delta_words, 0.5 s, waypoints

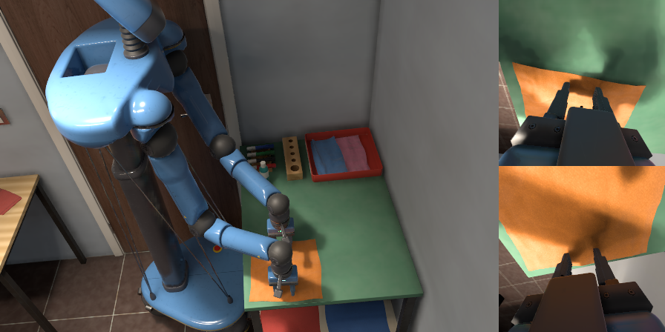R -32 1410 833, 0 100 0, 100 0 -1, 43. L -29 1410 1032, 0 100 0, 100 0 -1, 46. Base. Camera 2217, -8 69 72, 99 11 0

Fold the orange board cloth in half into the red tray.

R down 13 tipaway 0 L down 13 tipaway 0 B500500500
